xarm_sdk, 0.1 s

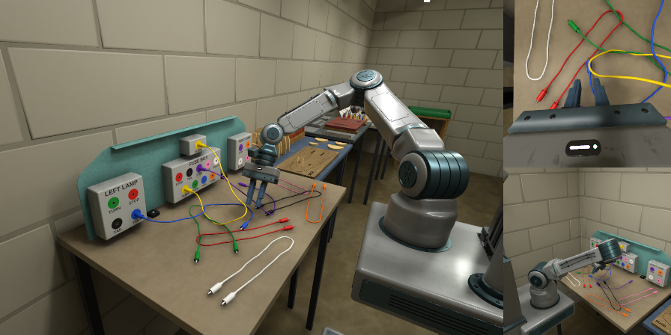R 504 42 70, -1 50 -87, 100 1 -1, 21. Base. Camera 173 723 492, 42 -83 -37, -88 -46 4
arm.set_servo_cartesian([503.6, 41.9, 70.4, -179.4, -29.9, 90.1])
arm.set_gripper_position(165)
base.move(0.0, 0.0, 0.0)

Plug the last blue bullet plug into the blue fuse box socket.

arm.set_servo_cartesian([508.9, 42.9, 48.4, -179.5, -29.8, 89.5])
